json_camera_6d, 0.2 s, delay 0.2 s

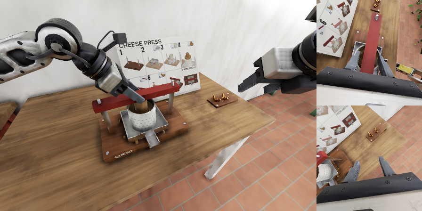R 256 -46 306, 5 24 97, 100 6 -7, 56. L -67 -37 371, 56 43 71, 41 60 -69, 52. Base. Head 6 41. Camera 392, 0 -75 -66
{"right": {"position": [0.256, -0.046, 0.306], "rotation": [0.076, -0.968, 0.239, 0.996, 0.062, -0.068], "gripper": 0.056}, "left": {"position": [-0.067, -0.037, 0.371], "rotation": [0.721, -0.674, -0.161, 0.408, 0.601, -0.687], "gripper": 0.052}, "base": [0.000, 0.000, 0.000], "head": [0.101, 0.716]}

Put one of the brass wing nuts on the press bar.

{"right": {"position": [0.258, -0.047, 0.316], "rotation": [0.112, -0.965, 0.236, 0.991, 0.090, -0.100], "gripper": 0.059}, "left": {"position": [-0.071, -0.042, 0.365], "rotation": [0.721, -0.674, -0.163, 0.408, 0.603, -0.685], "gripper": 0.052}, "base": [0.000, 0.000, 0.000], "head": [0.100, 0.716]}
